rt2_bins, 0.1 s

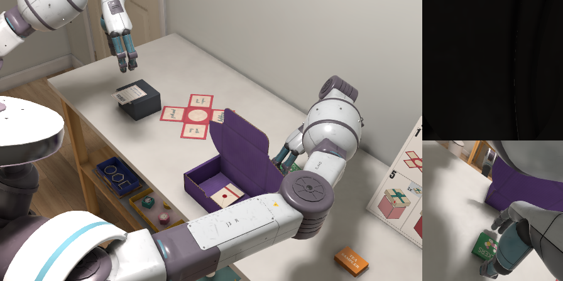R 846 -316 42, 4 7 -100, -88 48 0, 84, tips 21 6 154, 30 110 155, 6 110 154. L 694 199 334, 0 0 -100, 51 86 0, 76, tips 22 -10 154, 30 -106 154, 6 -106 155. Base. Camera -191 -644 1034, 65 40 -64, 52 -85 0

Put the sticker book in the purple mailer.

0 129 128 125 129 127 126 80 128 130 128 128 126 128 128 126 128 128 128 128 128 128 128 91 128 128 128 128 128 128 128 128 128 128 128 128
